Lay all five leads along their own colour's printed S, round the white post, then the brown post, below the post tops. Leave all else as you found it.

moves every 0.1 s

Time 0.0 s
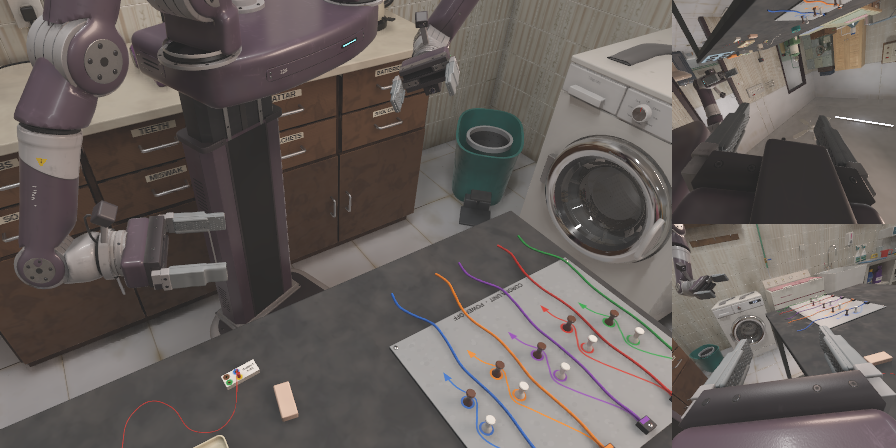C541 R462620376598507519519502402094e422557396 L539601453478507403587457477094e578533512

R500499501 L500499501
B503497495
B509491482
B517482465
B525474449
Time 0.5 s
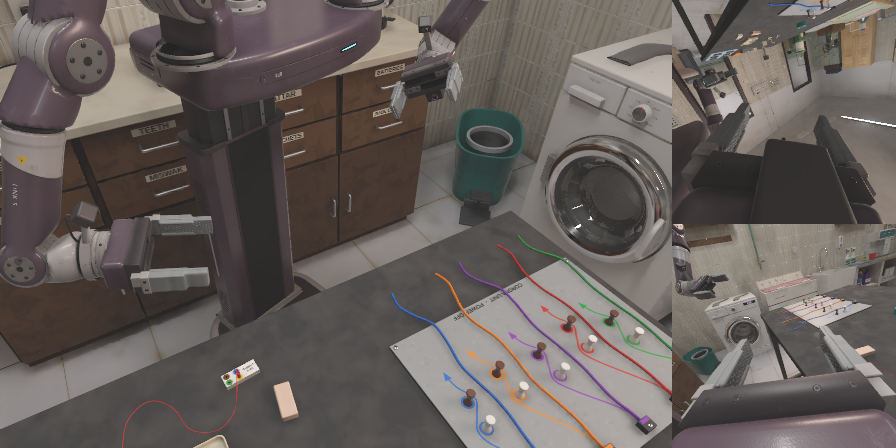C541 R455620372599507512512502401094e418557393 L538601443472507404586457471094e580533502

B531467438
B533464432
B533464432
B531467437
B526473447
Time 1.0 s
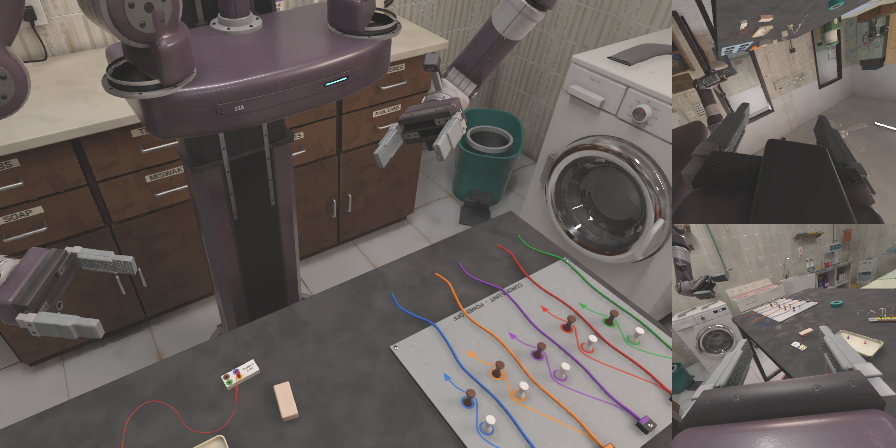C541 R431620353599507491491503400094e399557383 L527601405452508413577457453094e581533451

B518481463
B509490480
hold
hold
hold
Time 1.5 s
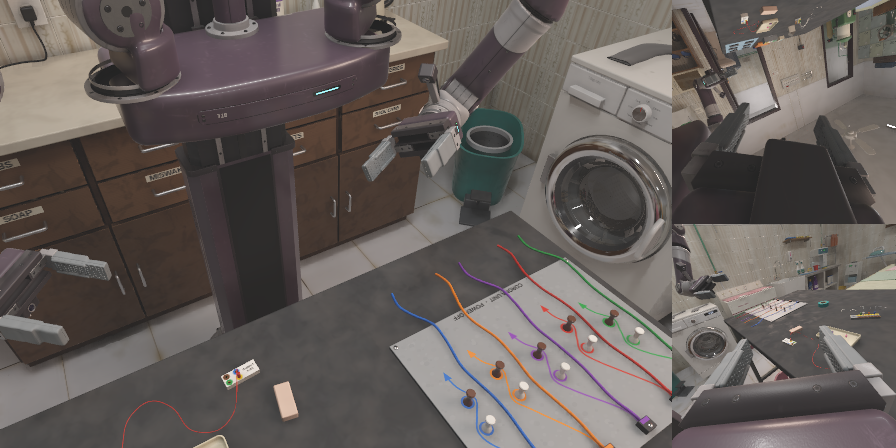C541 R422620350598507484484502401094e392557381 L522601395446507416574457448094e578533437

hold
hold
L499500499
hold
hold
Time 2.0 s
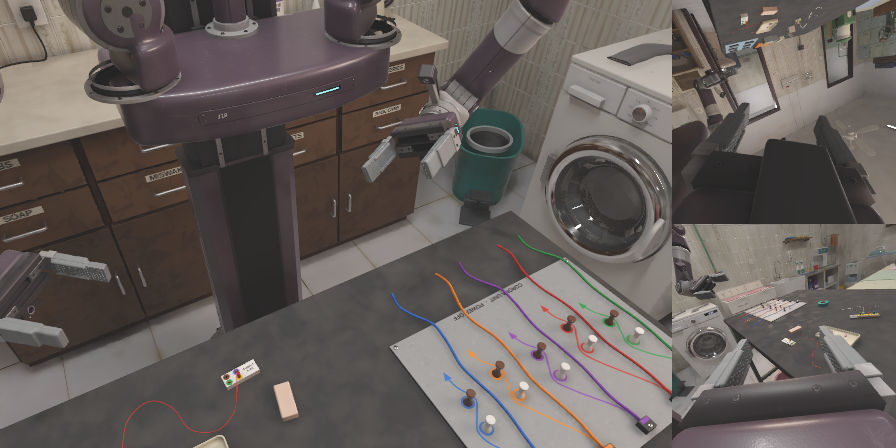C541 R422620349599507484484503401094e392557381 L521601394446508416574457448094e578533436

hold
hold
L501500499501503493460
L501501497502505486460
L502501496503506482460
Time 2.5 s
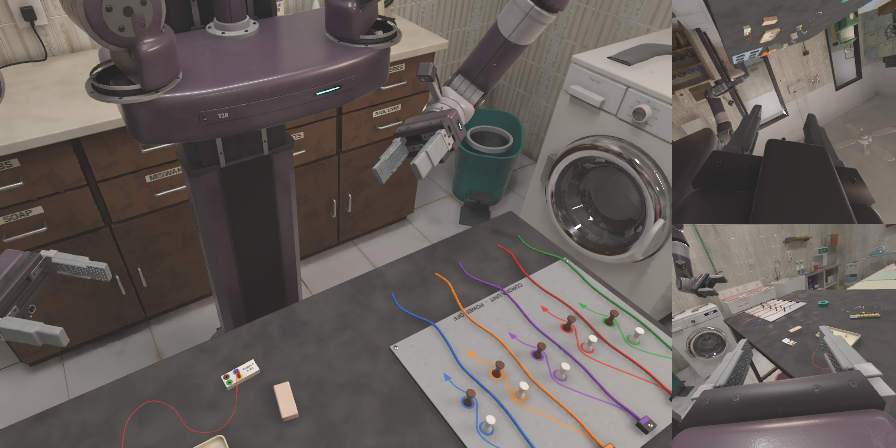C541 R422620349599507484484502401094e392557381 L522602394444516419565449444054e577529434

L502502497503506482464
L503502497503506482500
L503501497503506482500
L503501497503507482500
L503502497503507483500
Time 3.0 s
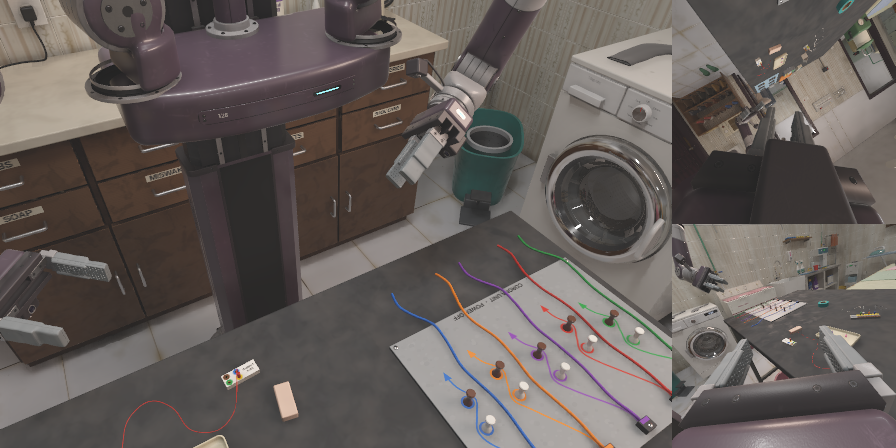C541 R422620349599507484484502401094e392557381 L523603392443538427539434435025e569514429

L504502497503506482500
L504501497503506482500
L504501497503506482500
L503501497503506482500
L504501497503506482500
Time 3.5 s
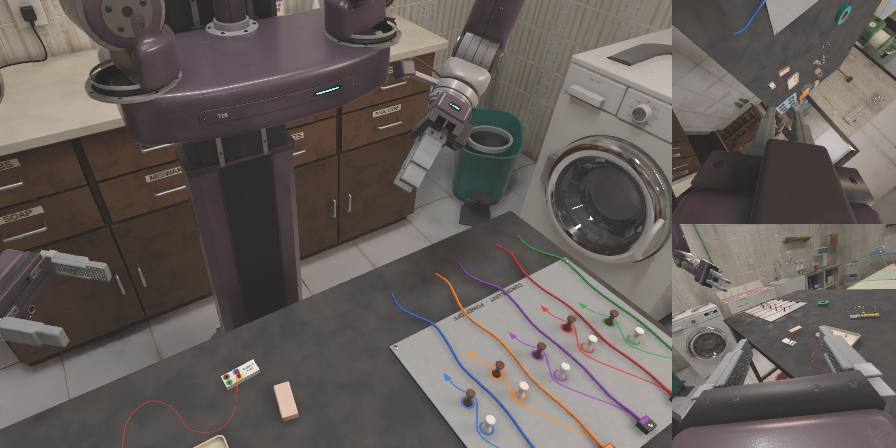C541 R422620349599507484484502401094e392557381 L525604390452559435509430430025e559502426

L504501497503507483500
L505501497503507483500
L505501497503506482500
L505501497503506482500
L505500497503506482500
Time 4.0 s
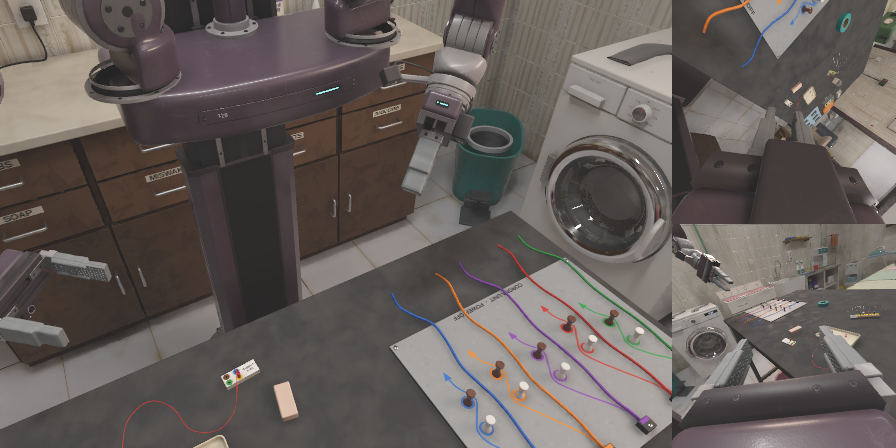C541 R422620349599507484484502401094e392557381 L527605388466575443478435427025e546493424

L506500497503506482500
L506500497503506483500
L506500497503506482500
L506500497503506482500
L507499497503506482500
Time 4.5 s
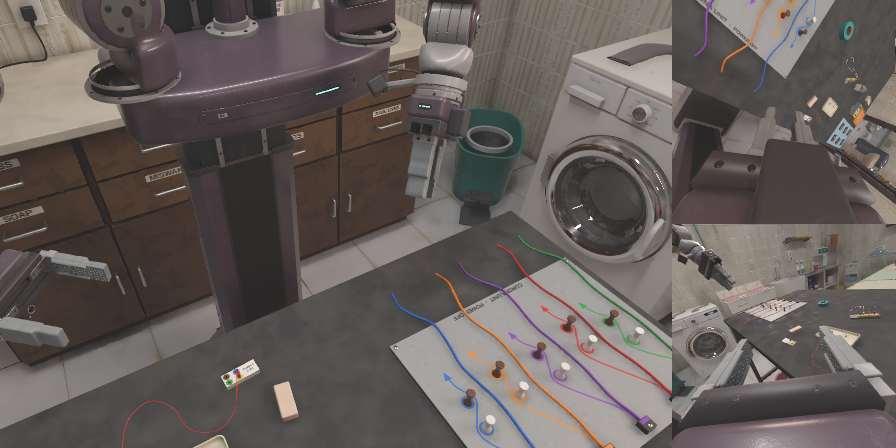C541 R422620349599507484484502401094e392557381 L530605385486585450451450429025e533488426

L507499497502506482500
L507499496502506482500
L507499496503506482500e479500510
L507498497503506482500
L507498497503506482500e483503508
